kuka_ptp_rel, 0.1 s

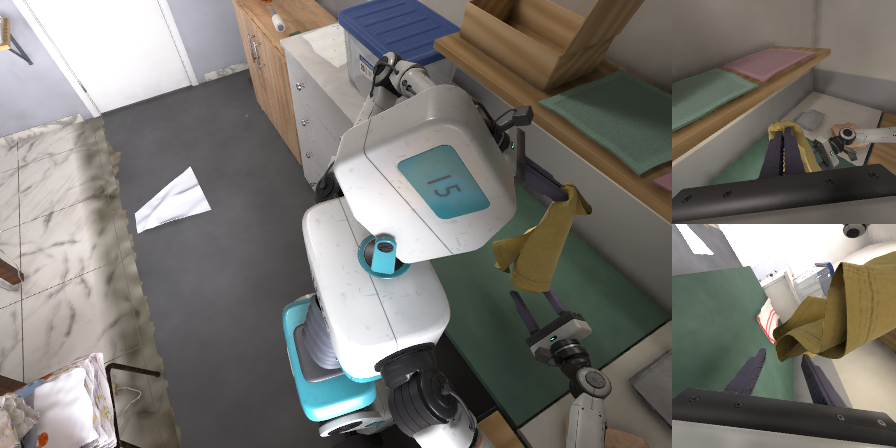R joints 52 58 -70 104 149 -36 -145, 461 -50 568, 15 97 -19, 55 8 83, 65. L joints 130 37 -75 120 87 -72 62, 427 0 894, 72 -48 -50, -55 -83 0, 3. Torso joints 286. Base. Camera -99 -321 1452, 14 57 -81, 96 -29 -4

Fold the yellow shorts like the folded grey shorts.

R: PTP_REL {A1 -0.55, A2 -0.94, A3 0.53, A4 -0.23, A5 -1.30, A6 0.31, A7 0.86}
L: PTP_REL {A1 -0.06, A2 0.03, A3 -0.05, A4 0.17, A5 -0.12, A6 0.05, A7 0.13}
L: GRIP(0.0)
SET_torso({t1 1.0})
